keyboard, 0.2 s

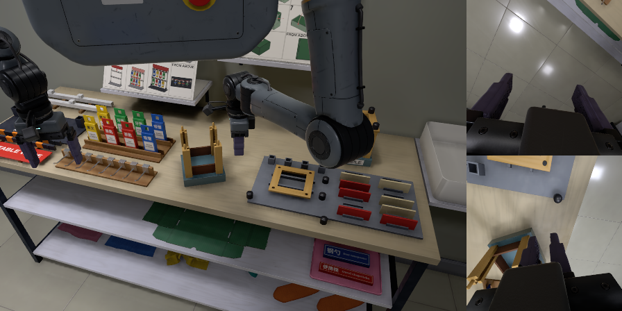R 11 598 810, 0 100 0, 6 0 -100, 20. L -446 505 645, 0 100 0, 99 0 12, 94. Base. Camera 1555, -1 61 79, 100 1 0

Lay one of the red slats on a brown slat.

R> d44 f13 s16 e3
